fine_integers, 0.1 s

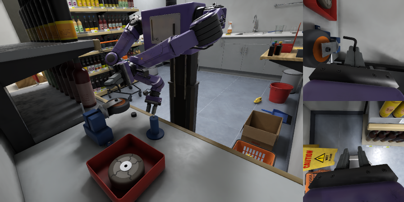R 306 -20 746, 50 2 -87, 11 -99 4, 28. L 595 46 1066, 97 20 -12, 14 -13 98, 6. Base. Camera 912 505 1252, -69 -57 -45, -60 79 -8
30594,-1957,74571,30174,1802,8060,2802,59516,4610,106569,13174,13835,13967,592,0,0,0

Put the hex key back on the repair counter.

30588,-1906,74578,30165,1803,8057,2802,59779,10274,106750,17049,13834,14031,0,-5,0,-1
